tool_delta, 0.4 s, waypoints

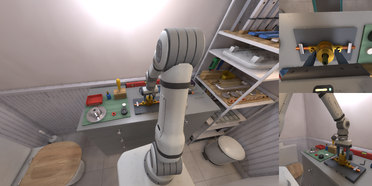R 80 578 513, 0 100 0, -97 0 -23, 63. Base. Camera 664, 0 70 71, 100 0 0

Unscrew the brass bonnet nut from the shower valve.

R500500500500500500460 B500500500
